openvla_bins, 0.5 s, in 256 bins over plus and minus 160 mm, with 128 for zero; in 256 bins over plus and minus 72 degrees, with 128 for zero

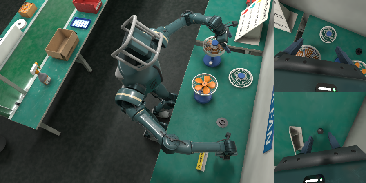R 506 371 1297, 19 43 88, 98 -6 -18, 50. L 574 -299 1372, 65 44 62, -23 89 -39, 110. Base. Camera 1463, -20 -44 -88

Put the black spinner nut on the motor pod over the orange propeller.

129 131 132 128 128 128 110 128 128 128 128 128 128 255 128 128 128
